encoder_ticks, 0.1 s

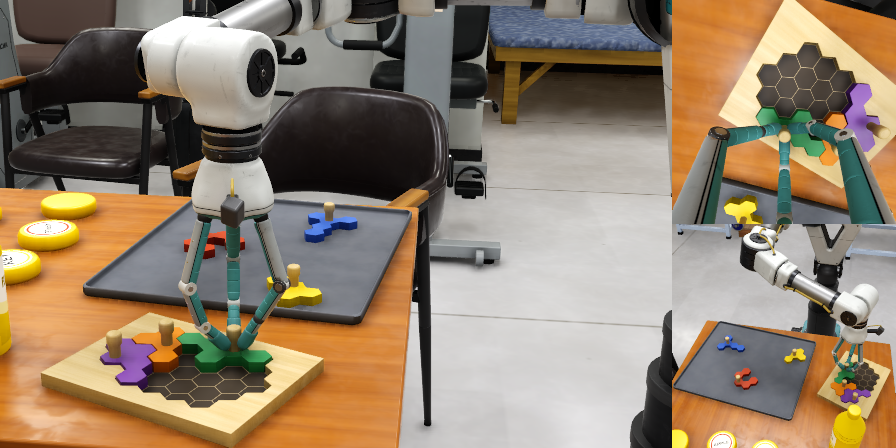R joints 98 5 -101 75 -87 79 -94, 536 137 34, 1 0 -100, 97 -26 1, 8, tips 0 -10 199, 9 6 200, -8 6 199. Torso joints 252. Camera 291 1029 478, 14 -94 -32, -99 -16 1
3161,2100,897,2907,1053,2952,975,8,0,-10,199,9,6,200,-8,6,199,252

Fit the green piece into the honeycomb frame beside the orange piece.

3160,2100,896,2905,1052,2951,974,0,-1,-2,196,-6,-2,194,3,1,195,252
